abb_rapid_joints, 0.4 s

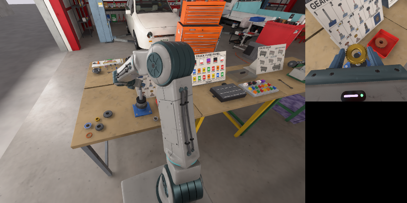R joints 7 24 26 106 -77 53 -69, 645 -5 264, 55 -53 -64, -70 -72 0, 56. Torso joints 547. Camera 1 123 723, 68 -24 -69, -33 -95 0
MoveAbsJ [6.8,24.0,25.9,106.1,-77.0,52.6,-69.4], vmax, fine, tool0;
g_MoveTo 56.5;
Set_torso [547.2];

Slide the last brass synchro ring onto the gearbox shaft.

MoveAbsJ [5.6,26.6,24.5,107.8,-80.9,51.8,-64.1], vmax, fine, tool0;
g_MoveTo 45.6;
